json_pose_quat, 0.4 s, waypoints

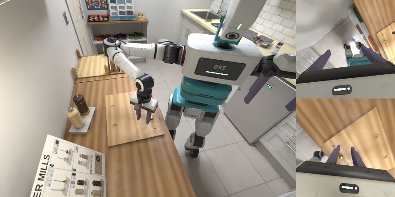R 332 -317 104, 0 -1 -100, -24 -97 1, 45. L 345 140 382, 0 0 -100, 0 -100 0, 128. Base. Camera 761 -215 719, -69 -13 -71, -23 97 4
{"right": {"position": [0.332, -0.317, 0.104], "rotation": [0.006, 0.993, -0.119, 0.000], "gripper": 0.045}, "left": {"position": [0.345, 0.140, 0.382], "rotation": [0.000, -1.000, 0.000, 0.000], "gripper": 0.128}, "base": [0.000, 0.000, 0.000]}

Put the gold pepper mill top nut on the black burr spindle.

{"right": {"position": [0.311, -0.218, 0.075], "rotation": [0.001, 0.993, -0.119, -0.001]}}
